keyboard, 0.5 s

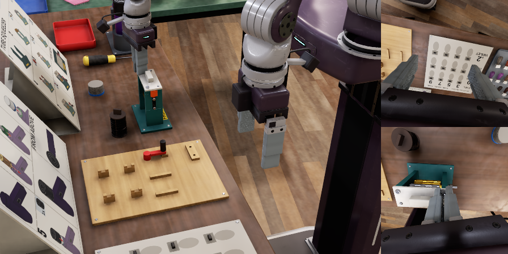R -133 642 1191, 0 100 -1, -50 1 87, 8. L 112 517 697, 0 100 1, 29 0 -96, 94. Base. Camera 767, 0 57 82, 100 0 0

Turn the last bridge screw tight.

R> a1 s1 e3 l1 z10
